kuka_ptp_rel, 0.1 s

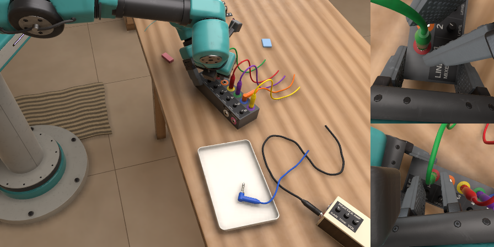R joints -17 78 31 9 65 -67, 842 62 83, 7 49 -87, 99 -15 -1, 26. L joints -8 59 76 20 12 -55, 815 80 37, 52 -43 -74, -63 -77 0, 70. Camera 928 -645 749, -14 60 -79, 96 27 3

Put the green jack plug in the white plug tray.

R: PTP_REL {A1 -0.08, A2 0.29, A3 -0.37, A4 -0.01, A5 0.08, A6 0.10}
L: PTP_REL {A1 -0.01, A2 0.22, A3 0.04, A4 -0.75, A5 -0.23, A6 0.64}
L: GRIP(55.0)
